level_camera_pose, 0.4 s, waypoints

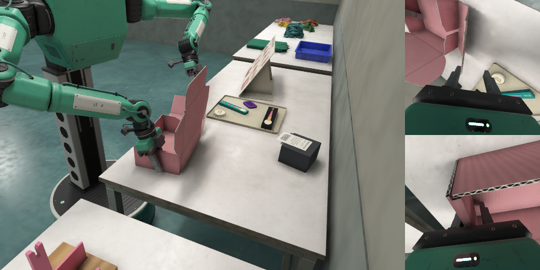R -115 598 765, 35 93 -9, 28 -1 96, 34. L -1 484 1162, 24 80 -54, 23 50 84, 55. Base. Camera 1422, 3 52 85, 100 -5 0
R471649441535593491528499596034 L500621540524580446523550584055 B500500500

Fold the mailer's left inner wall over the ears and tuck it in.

R472652441536593490528499596034 L498633539522575437521559578055
